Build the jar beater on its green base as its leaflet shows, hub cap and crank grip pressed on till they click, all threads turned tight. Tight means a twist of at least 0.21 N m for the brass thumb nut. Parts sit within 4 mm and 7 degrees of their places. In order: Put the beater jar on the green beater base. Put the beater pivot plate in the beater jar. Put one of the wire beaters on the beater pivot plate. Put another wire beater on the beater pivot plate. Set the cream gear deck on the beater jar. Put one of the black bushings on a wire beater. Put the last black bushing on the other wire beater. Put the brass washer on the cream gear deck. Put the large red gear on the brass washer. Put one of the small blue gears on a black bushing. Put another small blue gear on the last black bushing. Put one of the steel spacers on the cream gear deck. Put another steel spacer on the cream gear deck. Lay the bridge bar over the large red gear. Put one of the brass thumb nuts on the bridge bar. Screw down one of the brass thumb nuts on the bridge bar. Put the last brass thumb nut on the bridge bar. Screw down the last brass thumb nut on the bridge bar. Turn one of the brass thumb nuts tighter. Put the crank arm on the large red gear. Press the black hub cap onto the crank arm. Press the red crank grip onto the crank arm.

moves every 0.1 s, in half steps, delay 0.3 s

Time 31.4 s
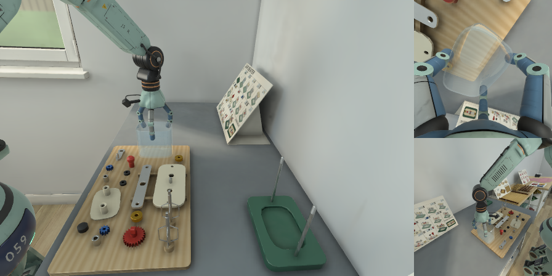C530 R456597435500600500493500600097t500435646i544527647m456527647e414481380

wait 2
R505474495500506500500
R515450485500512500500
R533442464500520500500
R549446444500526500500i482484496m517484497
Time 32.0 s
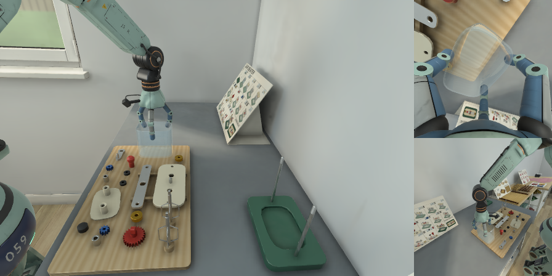C530 R456597435500600500494500600095t500435646i542527647m457528647e414481379

R561450434500530500500
R565458429500532500500
R567462427498532500500
R567464427498532500500
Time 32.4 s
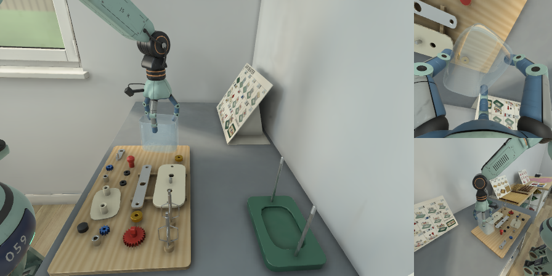C530 R464585425500600501511499599095t500435646i542527647m457528647e413476372

R567464427500532500500
R567464427500530500500
R569464426498532500500
R569466426498532500500
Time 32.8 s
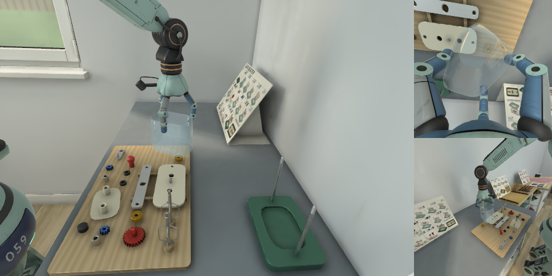C530 R479577409500600501535499594095t500435646i542527647m457527647e416474363

R567466425498532500500
R567466427498532500500i483483496
R567466427500532500500
R567466425500530500500
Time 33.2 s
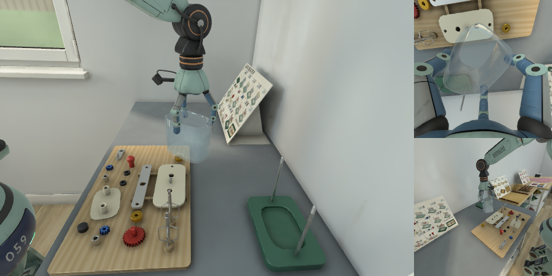C530 R494569393500600500557500582095t500435646i542527647m457527647e421474356

R569466426498530500500
R567466427498532500500
R567466427498532498500
R567466427500532498500m516483497
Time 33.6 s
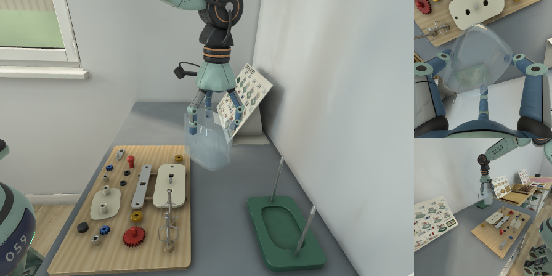C530 R509561376500600501575500566095t500435646i542527647m457527647e427477350

R567466427500532500500
R569466428498532500500
R562470432498528498500
R554472439501526496500
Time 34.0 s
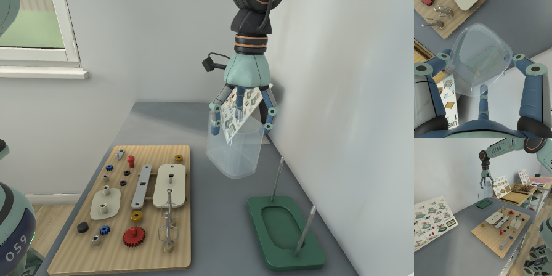C530 R524554360500600501589500546095t500435646i542527647m457527647e437484344

R548474440502526492500
R543476437501526484500
R535482446501522482500
R526488458501518486500
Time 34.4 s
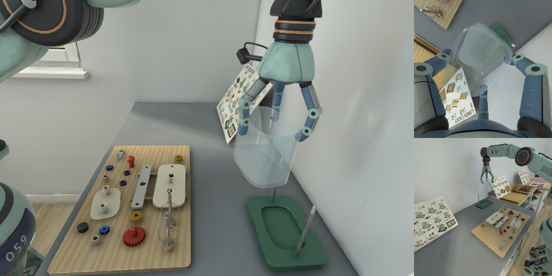C530 R537547345501600500597498525095t500435646i542527647m457527647e449500339

R519498473500512492500t500520501i484484496
hold
R502498498
hold
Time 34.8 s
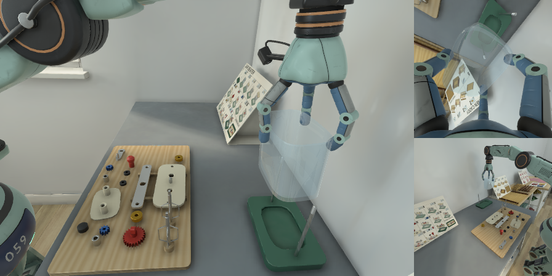C530 R544544334512599500599488509095t500434646i542527647m457527647e452505333

hold
B502502500
B508509500
B515517500
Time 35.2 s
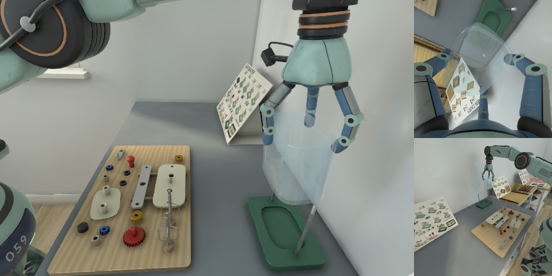C530 R545544333513599500599487509095t500434646i542527647m457527647e453506332

B521524500
R503502507 B523526500
Ri485483496 B520522500
B513514500
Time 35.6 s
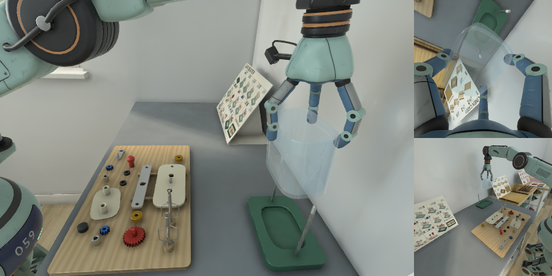C530 R548544338513599500599487509095t500434646i542527647m457527647e456506336

B505505500
hold
hold
hold
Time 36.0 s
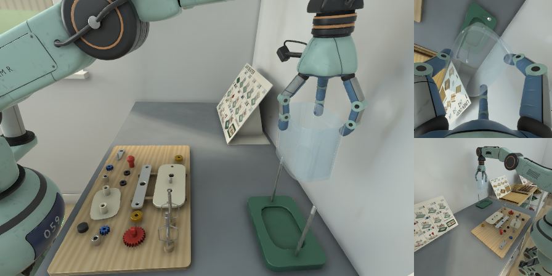C530 R556545348513599499599487509095t500434646i542526647m457527647e463505346

hold
hold
hold
R500502500
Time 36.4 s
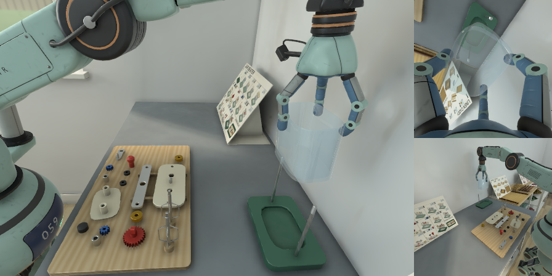C530 R555544347513599500599487509095t500434646i542526647m457527647e463505346

R504522501500500502500
R508546500499500504500
R511558498501500504500
R510558500501500504500
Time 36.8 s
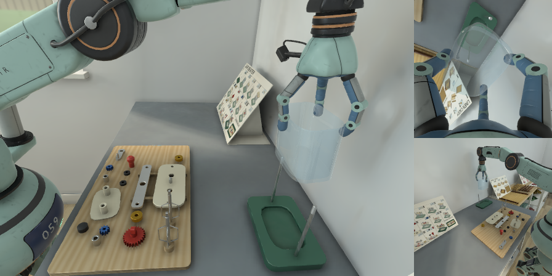C530 R555545347513599500599487509095t500434646i542526647m457527647e463505346

R506558499499500506500
R506560499499500506500t499521501i486484497m515483497
R506560501499500504500
R504558501501500504500
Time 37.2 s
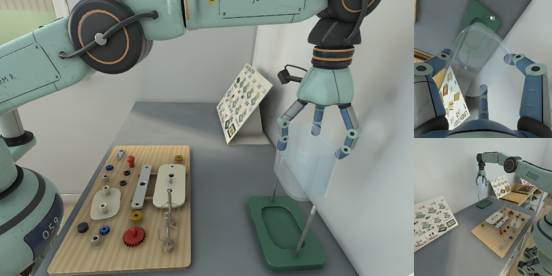C530 R557558347509600500599491509095t500434646i542526647m457527647e465510346

R500558500501500504500
R500560498499500504500
R500558500499500506500
R500558500
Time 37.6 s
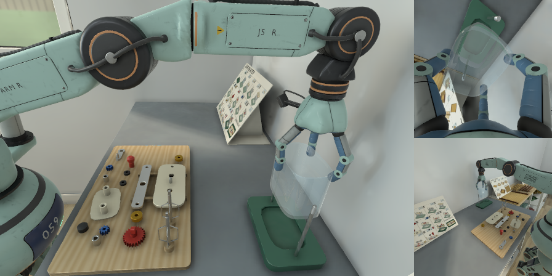C530 R558571347505600500599495509095t500434646i542526647m457527647e468516346

R502554500501500504500
R500546500501502504500
R500528500
hold
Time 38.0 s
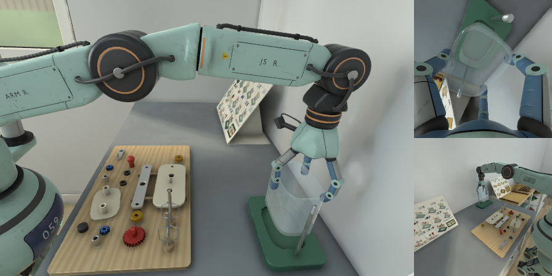C530 R558585347502600500600498509095t500434646i542526647m457527647e470521346

hold
hold
hold
hold
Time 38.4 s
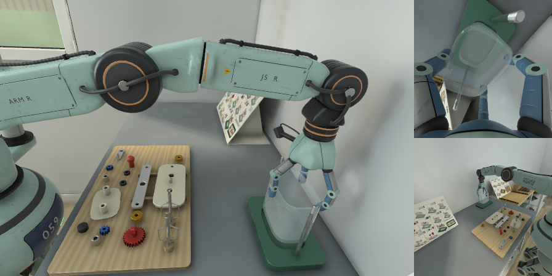C530 R558590347500600500600500508095t500434646i542526647m457527647e471526346

hold
R500502500
R500504502500498500500t499521501i487484497
R499506504
R499508504
R500508502498500500500
R500508502
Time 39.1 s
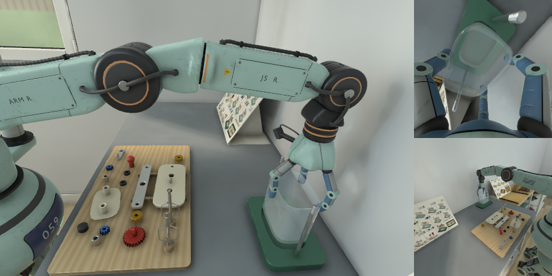C530 R558590347500600500600500509095t500434646i542526647m457527647e471526346

R499508504500498498500
R499508504
R499506504
R499508504
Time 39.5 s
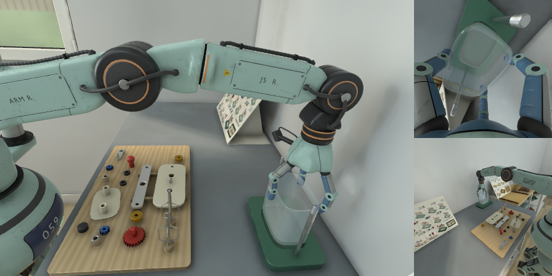C530 R558593348501600499600499509095t500434646i543526647m457527647e471525347

R500508502
R500506500t499521501i488484497m514482496
R498506500
R498506500
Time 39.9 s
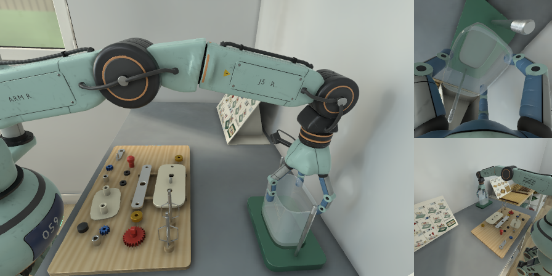C530 R558595348501600500600499510095t500434646i543526647m457527647e470524347

R500508502
R500500500
R500498502
hold
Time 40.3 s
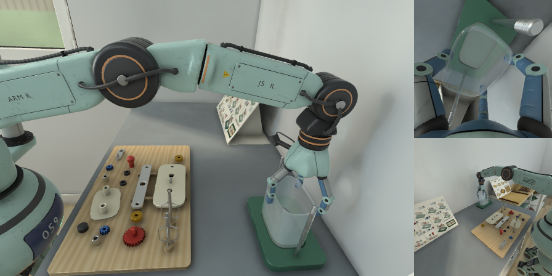C530 R558596348502600500600498509095t500434646i542526647m457526647e470524347

hold
hold
hold
R500498502
R500488502
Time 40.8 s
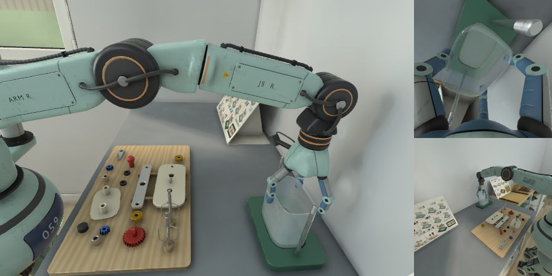C530 R558596348501600500600499510095t500434646i542526647m457526647e470524347

R498478502500500498500
R498472500
R498474500t499522501i489483497
R500484500
hold
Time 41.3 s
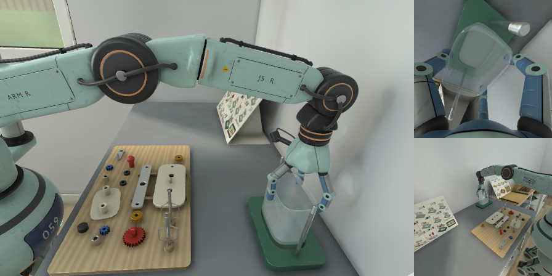C530 R558593349502600500600498510095t500434646i542526647m457526647e470522347

hold
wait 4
R500502500
R500506500
R500508498
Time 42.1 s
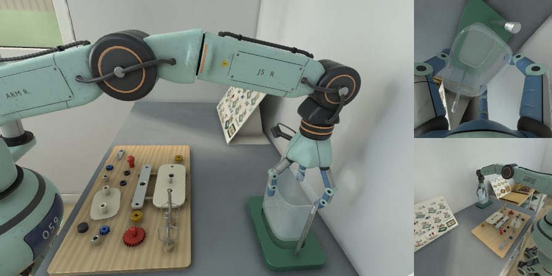C530 R558590349502600500600498510095t500434646i543526647m457526647e470521347

R500510498
R500510498
R500510498
R500510498
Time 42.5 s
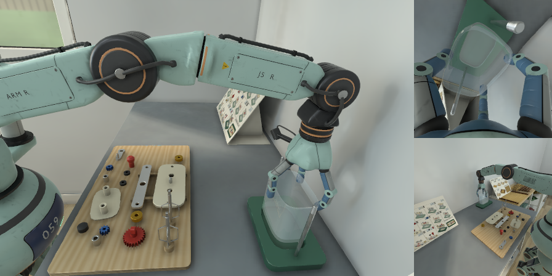C530 R558592348502600500600498510095t500434646i543526647m457526647e470522347

R500510498
R500508500
R500508500
R500508500
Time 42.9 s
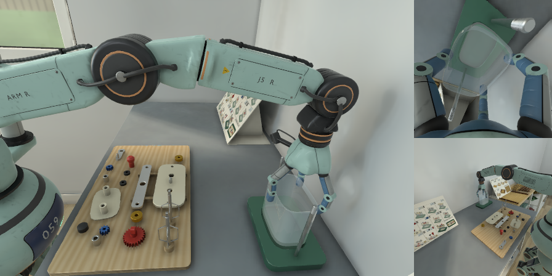C530 R558594348502600500600498510095t500434646i543526647m457526647e470523347

R500506500
R500506500
R500508500
R500508500
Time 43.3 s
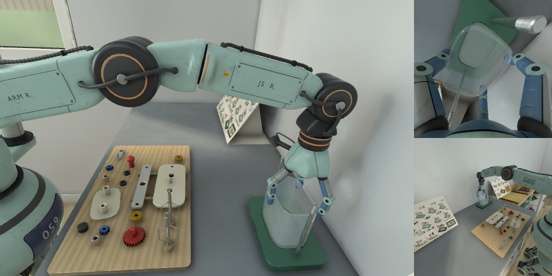C530 R558596348502600500600498510095t500434646i543526647m457526647e470523347

R500498500
Rt499522501i490484497
hold
hold
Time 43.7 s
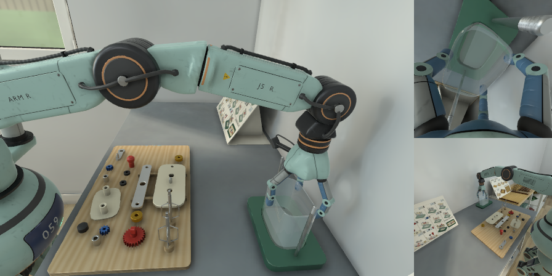C530 R558597348502600500600498510095t500434646i543526647m457526647e470524347

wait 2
Rt499521501i489486497m514484496
R500500500t499510501i495493499m507492499
Rt500499500i501500500m499500500
Rt500497500i502501500m498501500
Rt500496500i504502500m496502500
Rt500492500i514507500m485507500
Rt500492499i518509499m481508499
Rt500499500i512506499m487506499
Rt500506501i505502500m495502500
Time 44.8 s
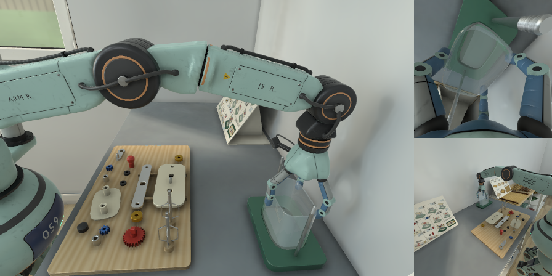C530 R558597348502600500600498510101t500430646i545527647m455528647e470524347

Rm501500500
Rt500505500i499499500m502499500
Rt500499500i501501500m499500500
Rt500499500i501501500
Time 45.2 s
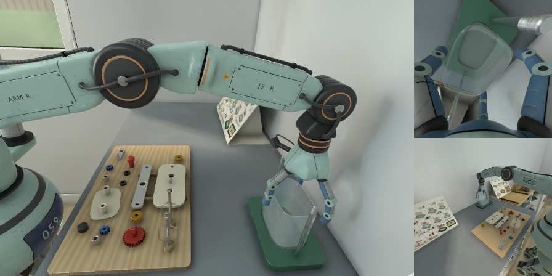C530 R558597348502600500600498510126t500427646i560535646m439535646e470524347

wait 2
R498466500
R496432501502494500500
R489408502502476502500
R481402502503460505500t500507500i495497500m505497500
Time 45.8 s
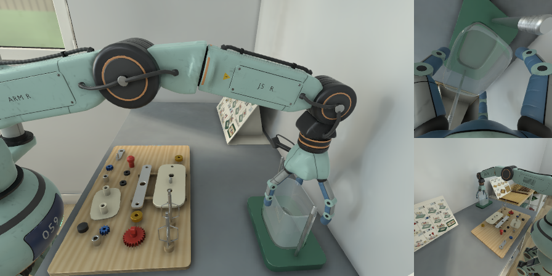C530 R558596348502600500600498510125t500430647i561535647m439535647e470524347

R462410509503456507500t500513500i490494500m511494500
R442428513502456509500i490494500
R419454521502454509500i490494500m511494500
R404484524502452509500t500504500i490494500m511494500
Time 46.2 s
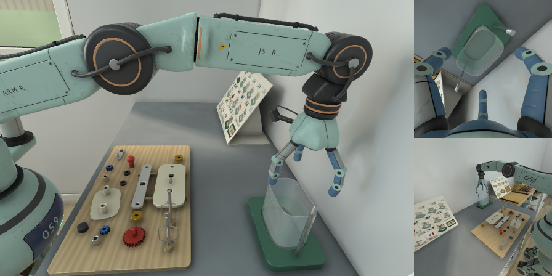C530 R555576349500600502595499530120t500433647i559534647m441534647e469518346

R397506525500452508500t500503500i490494500m511494500
R402522524500454508500t500505500i490494500m510494500
R402532524500454510500t500507500i490494500m510494500
R404536524498454510500t500509500i490494500m510494500
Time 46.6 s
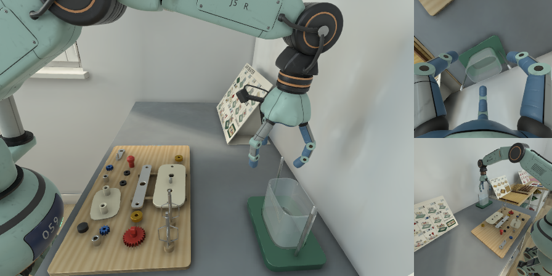C530 R537569354494600503579503562093t500443647i546527647m454526647e456494348

R404536524498454508500t500508500i489494500m510494500
R402536524497454507500t500512500i489494500m510494500
R404534524496454509500t500512500i489494500m511494500
R403536526496452509500t500512500i495497500m504498500
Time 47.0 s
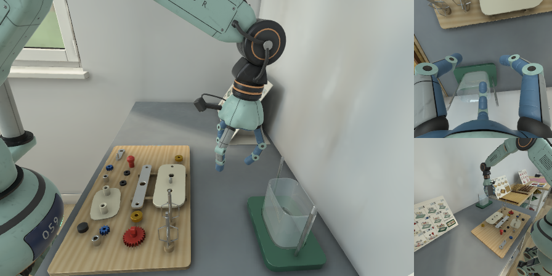C530 R515576359488599499551507585070t500451647i535520647m466520647e444480351

R403536526497452507500t500512500i495497500m505497500
R404536524495454507500t500503500i498499500m502499500
R402536524495454507500t500507498i488493496m513493496
R401536526495454507500t500505500i499499500m501499500
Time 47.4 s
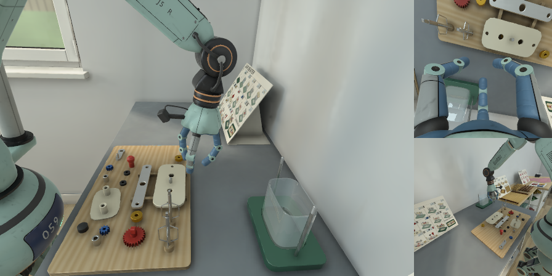C530 R490584365484598491513511599044t500467647i525514647m475514647e432471356

R403536526493454505500t500509497i491495496m509495496
R406538525493454505500t500516494i484490491m516491491
R412536524495458503500t500500501i503502501m496502501
R419536521495462503500
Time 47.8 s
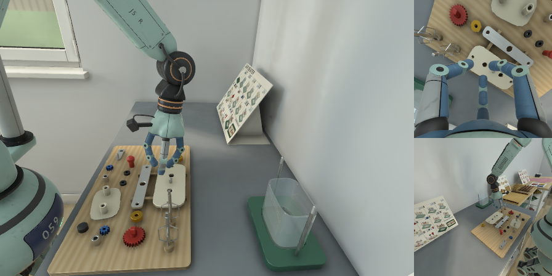C530 R471592370485597482481515597030t500473646i519511645m482511645e426468359

R440532515495470503500
R459528511497476504500
R480516506500488502500
R494506501
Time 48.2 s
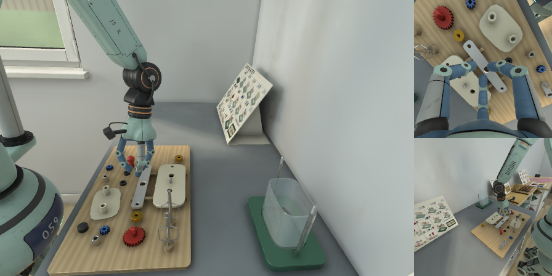C530 R453599375490596473452519585028t500476646i518510645m482511645e420466365

hold
hold
B499500500
B491498500
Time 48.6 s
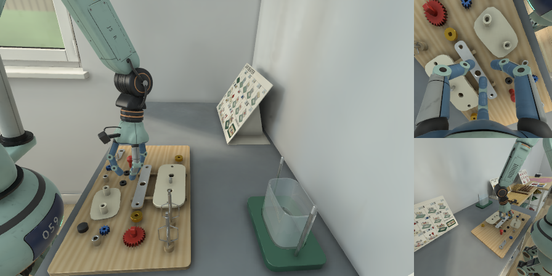C530 R449602376491595471445519581034t500475647i521512646m478512646e420467368

B476495500
B464493500
B461493500
B468494500
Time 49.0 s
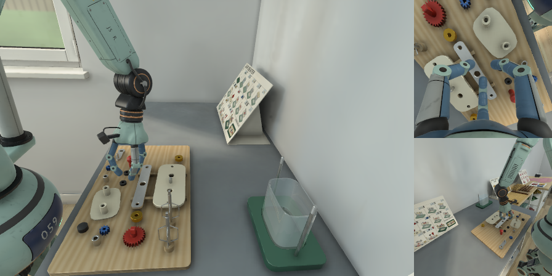C530 R448603375490595471445519581034t500475647i521512646m478512646e419466367

B484497500
hold
hold
hold
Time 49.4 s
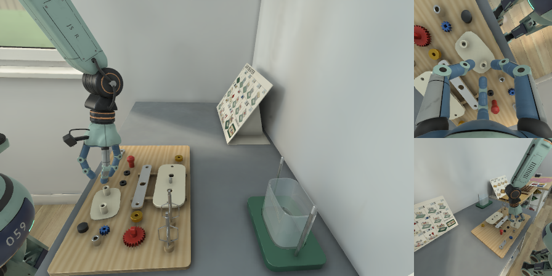C530 R431602371492596472445519581034t500475647i521512646m478512646e404467363

hold
hold
hold
hold
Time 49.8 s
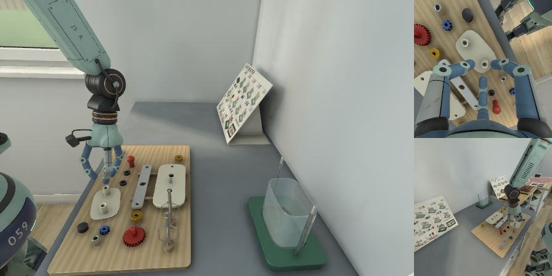C530 R432602371491595472445519581034t500475647i521512646m478512646e403466363

hold
hold
hold
hold
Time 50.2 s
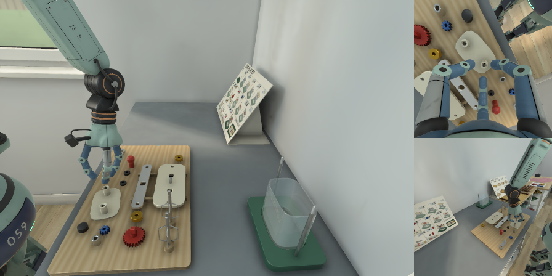C530 R432602371491595472445519581034t500475647i521512646m478512646e403467363

hold
R500518500500498500500
R500536502500496500500
R500542502
R500542502500498500500
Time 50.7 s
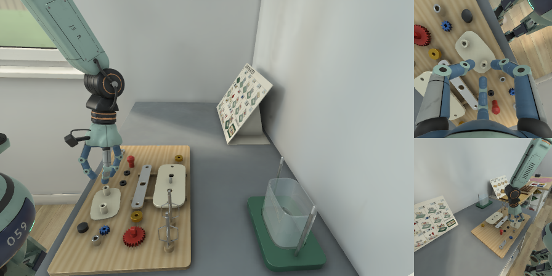C530 R432603371491596472445519581034t500475647i521512646m478512646e403467363

R498536500
R500524500
R500514500
hold
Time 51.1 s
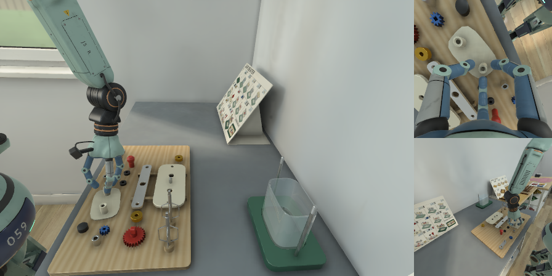C530 R432612371491595471443519580034t500475647i521512646m478512646e409471367

hold
Rt500506500i496497500m504498500
Rt500512500i490494500m510495500
Rt500512500m510494500
Rt500506500i491495500m509494500
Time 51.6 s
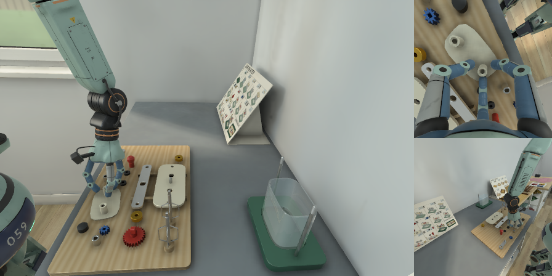C530 R432615371491595471443519580034t500475647i521512646m478512646e412474369

Rt500505500i495498500m504497500
Rt500504498i496498498m504498498
R500500500t500509495i490495494m510495494
Rt500514492i485491490m516491490
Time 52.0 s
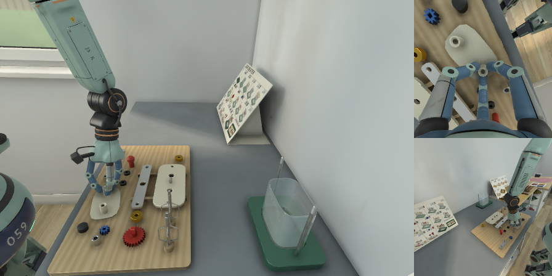C530 R432614371491595471443519580015t500485647i514508647m486508647e412474369

Ri484491490m516490490
hold
Rt500511495i487492492m513492492
Rt500509496i489494494m510494494
